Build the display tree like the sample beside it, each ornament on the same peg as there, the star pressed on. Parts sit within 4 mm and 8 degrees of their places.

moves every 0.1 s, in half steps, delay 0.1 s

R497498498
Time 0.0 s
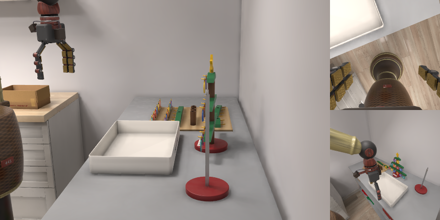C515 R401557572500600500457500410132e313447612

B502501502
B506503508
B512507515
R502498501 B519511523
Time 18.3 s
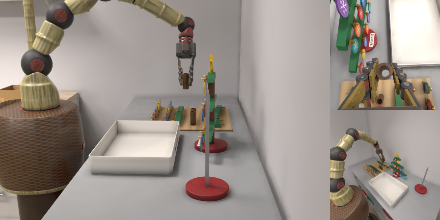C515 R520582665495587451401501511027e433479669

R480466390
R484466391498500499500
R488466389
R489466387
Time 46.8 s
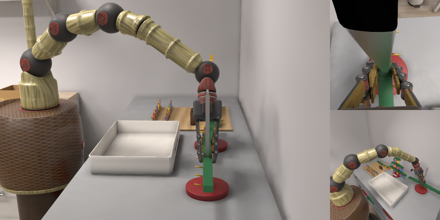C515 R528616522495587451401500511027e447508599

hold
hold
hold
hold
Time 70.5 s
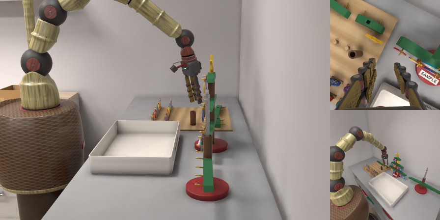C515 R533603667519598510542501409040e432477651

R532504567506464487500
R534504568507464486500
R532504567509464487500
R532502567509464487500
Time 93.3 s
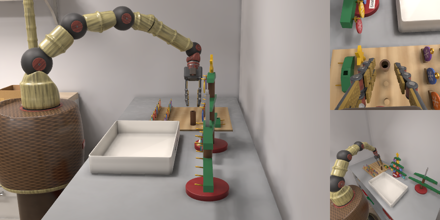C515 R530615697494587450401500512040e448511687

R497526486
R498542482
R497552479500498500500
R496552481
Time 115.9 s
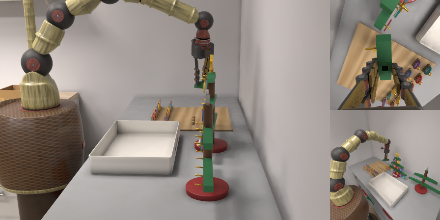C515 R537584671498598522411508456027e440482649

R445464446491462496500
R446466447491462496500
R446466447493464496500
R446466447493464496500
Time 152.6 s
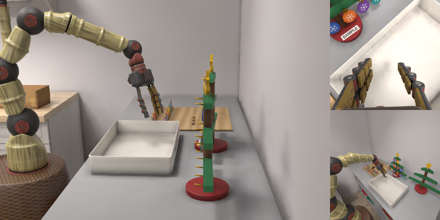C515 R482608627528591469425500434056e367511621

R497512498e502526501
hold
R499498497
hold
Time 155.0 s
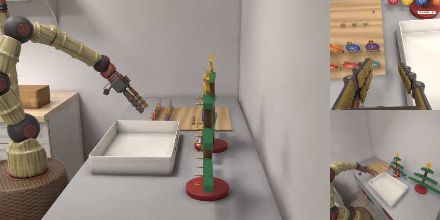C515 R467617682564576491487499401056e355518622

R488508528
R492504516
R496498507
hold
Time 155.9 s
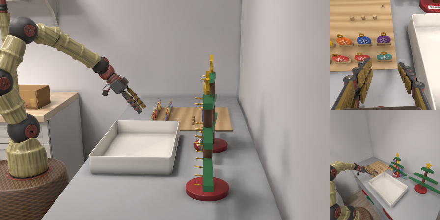C515 R464619690564577493489500401056e357519625

R511514498501500498500
R521528497
R529540496
R534546496
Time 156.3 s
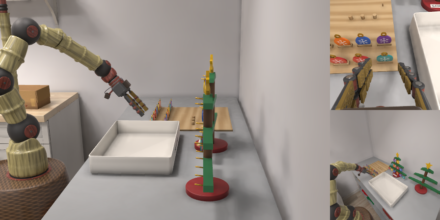C515 R468624690564577493489500401056e359520627

R531544497
R525534495
R518524495
R512514496
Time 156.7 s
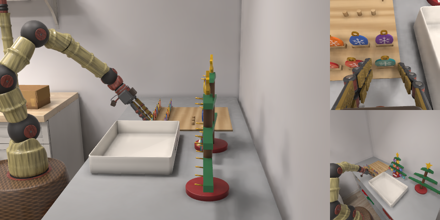C515 R474633689564577493489500401056e366523632

R509508497
R504504498
hold
hold
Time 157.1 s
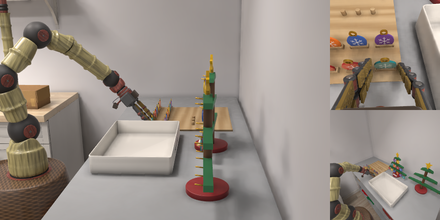C515 R476636689564576493489500401056e368525634

R498496496500500500487
hold
hold
hold
hold
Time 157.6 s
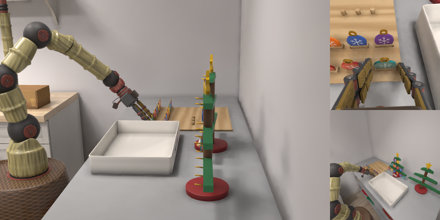C515 R476636689564576493489500401053e368525634

hold
hold
hold
R498488499
R498476499
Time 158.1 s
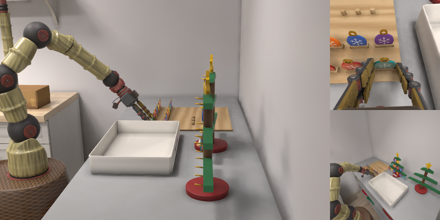C515 R476636689564576493489500401047e368525634

R498458499
R498442496
R498420496
R499406494
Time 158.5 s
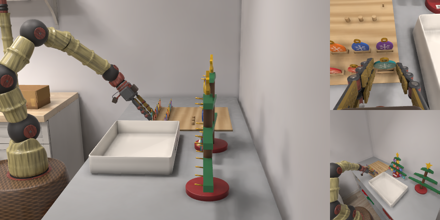C515 R476626689564576493489500401047e365522631

R499404487
R502414472
R504436447
R506460422
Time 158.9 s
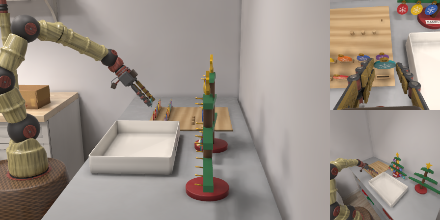C515 R476608685564577493489500401047e359517626

R508484402501502503500
R508496390
R509502386
R507504385499502502500
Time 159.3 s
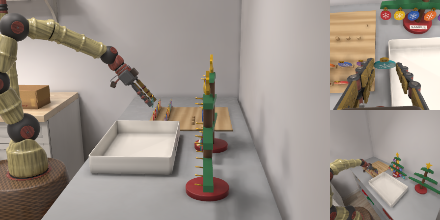C515 R478605664563578494489501401047e352516618

R507504385
R508504383498502503500
R508504383
R510504384
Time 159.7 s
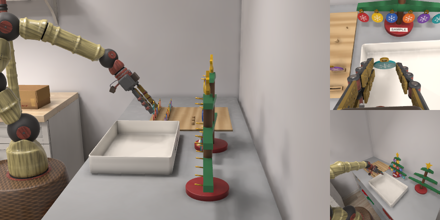C515 R480607640561579494489501401047e345515615

R507504385499502502500
R507504385
R508504383499502502500
R510504384498502503500
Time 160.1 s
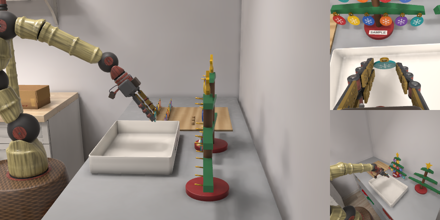C515 R483608617561579494488501401047e344513616

R508504383
R508504383
R507504385499502502500
R509504386
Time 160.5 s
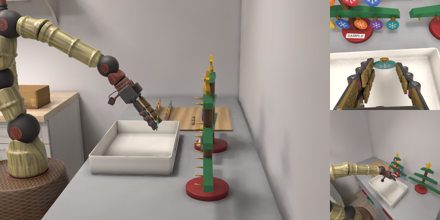C515 R485609592560580493488501401047e348513616

R509506386
R510506384499500502500
R507504385498500503500
R507504385498502503500
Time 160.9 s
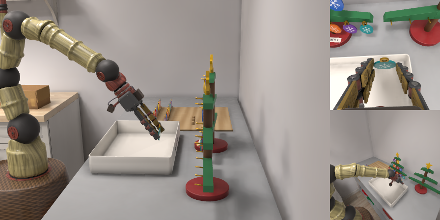C515 R487611568558581494488501401047e357514613

R508504387
R508506387499502502500
R508504387499502502500
R508504387499502502500
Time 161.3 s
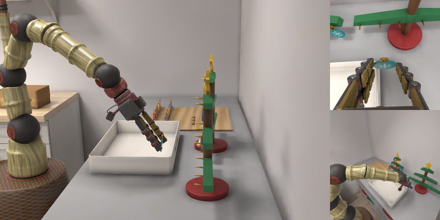C515 R489612544557582493487501401047e368516604

R509502389499502502500
R509504389499502502500
R509502389
R508506390499500502500
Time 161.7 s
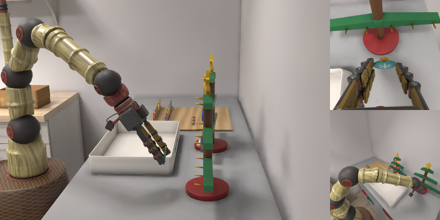C515 R492614520555583493487501401047e378520591

R516512393
R523520397497502501500
R528528411
R529530428
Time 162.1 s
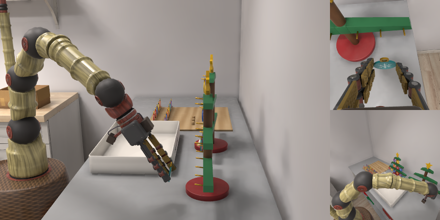C515 R496618497554584493487501401047e388528576

R527528446
R524524461
R516516477
R509506487
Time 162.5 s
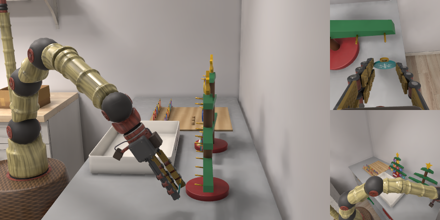C515 R502625486554584493486500401047e395536566

R502498497500500500500
hold
hold
R499496502
hold
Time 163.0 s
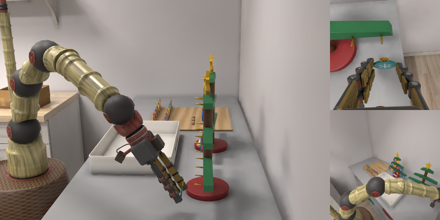C515 R503626484554584493486500401047e397538564

R498496503
R498496506
hold
hold
hold
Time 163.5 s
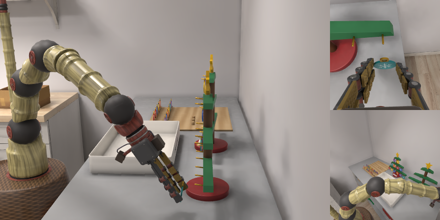C515 R503626485554584493486500401047e397538564

R504494501
R513494499
R524494499499502497500
R530496498
R527496499
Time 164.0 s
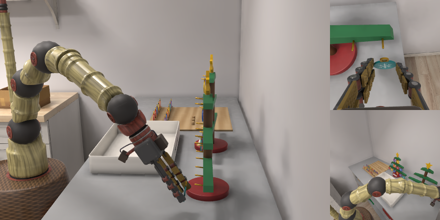C515 R506625485554584493486501401047e398539563

R523496498
R519498501499500497500
R517498499
R514498500
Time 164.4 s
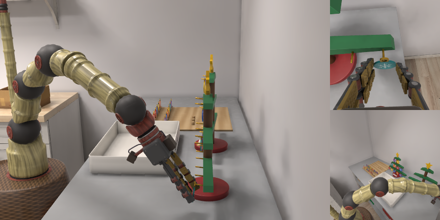C515 R512626484555583493486501401047e402541562

R509498501
R503500502
hold
R497496501
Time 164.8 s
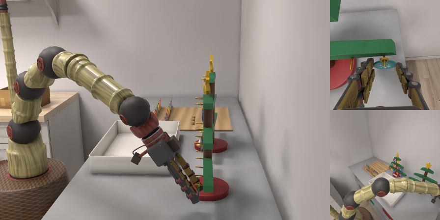C515 R514626484555583492486501401047e403543561

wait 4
R498496503500500500510
R498496503500500500506
hold
R497496501
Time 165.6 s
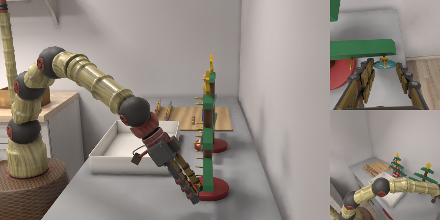C515 R514627484555583493486501401047e403543561

hold
hold
hold
hold
R493488503
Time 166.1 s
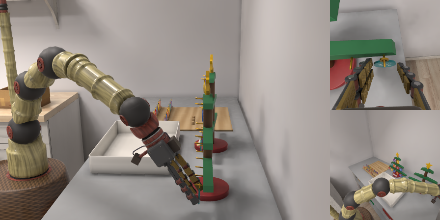C515 R514627484555583493486501401053e403543561

R485480504
R475468505
R464464507
R449458512
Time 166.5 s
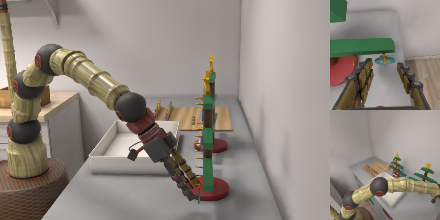C515 R511623484556583492485501401053e401541563

R438454521500500500503
R435454540
R442460562
R460476589500498500500
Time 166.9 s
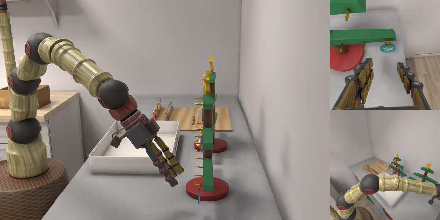C515 R499614490556582492485500401053e392532569

R478486605
R487496614500498500500
R491494614
R489496613501498498500
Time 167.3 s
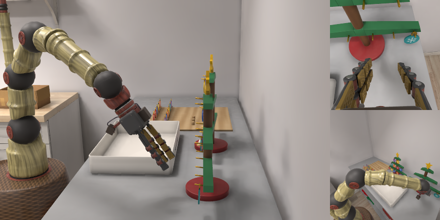C515 R494612512557582492486500401056e382523584

R489496613
R489496613
R491494614501498498500
R491496614
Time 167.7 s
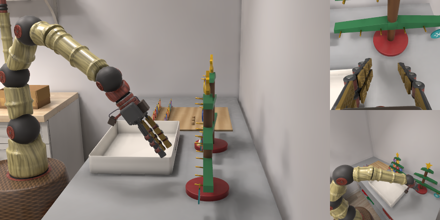C515 R492612536558581492486500401056e374518597

R491496614501498498500
R491496614
R489496613501498498500
R489496613
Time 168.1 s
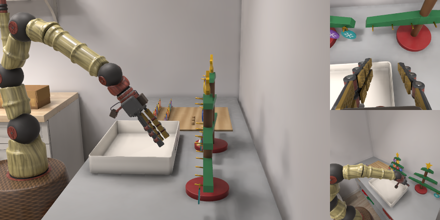C515 R491612560559581492487499401056e365515608

R491494614502498497500
R491496614
R489496613
R491496611501498498500
